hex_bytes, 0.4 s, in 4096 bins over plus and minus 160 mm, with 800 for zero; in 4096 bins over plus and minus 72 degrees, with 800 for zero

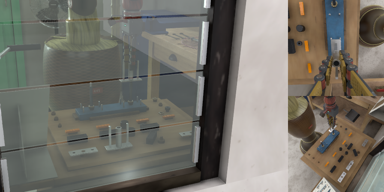R -41 391 1425, -1 100 0, -40 0 92, 16. Base. Camera 596, 1 34 94, 100 -2 0

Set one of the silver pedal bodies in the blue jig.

7F9800A48800800800FFF800800800
